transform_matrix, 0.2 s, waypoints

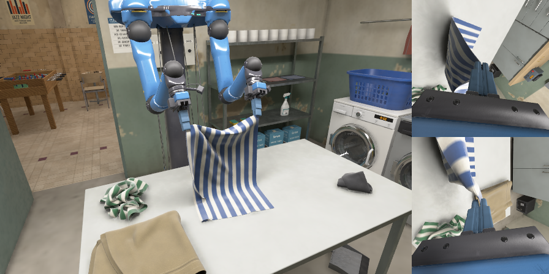R 592 -167 1164, 50 0 -87, 87 0 50, 3. L 581 154 1166, 54 -21 -81, 84 15 52, 2. Base. Camera 1393 -414 1476, -85 35 -39, 39 92 -3
right matrix: -0.005 0.865 0.501 0.592 1.000 0.004 0.003 -0.167 0.000 0.501 -0.865 1.164; gripper: 0.003
left matrix: -0.009 0.840 0.542 0.581 0.966 0.148 -0.214 0.154 -0.260 0.522 -0.813 1.166; gripper: 0.002
base: 0.000 0.000 0.000

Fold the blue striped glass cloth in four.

right matrix: -0.005 0.854 0.520 0.619 1.000 0.003 0.004 -0.166 0.002 0.520 -0.854 1.198; gripper: 0.002
left matrix: -0.005 0.831 0.556 0.607 0.966 0.147 -0.211 0.154 -0.257 0.537 -0.804 1.199; gripper: 0.000
